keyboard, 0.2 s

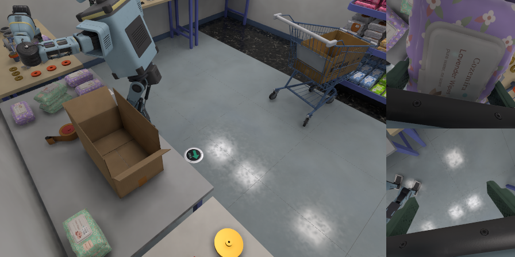R -814 705 1993, -20 98 4, -39 -12 91, 110. L -1004 714 1395, -16 99 4, -96 -17 23, 98. Base. Camera 1098, -1 73 68, 100 1 0

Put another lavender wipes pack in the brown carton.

L> x4 B -4 -1 1.1
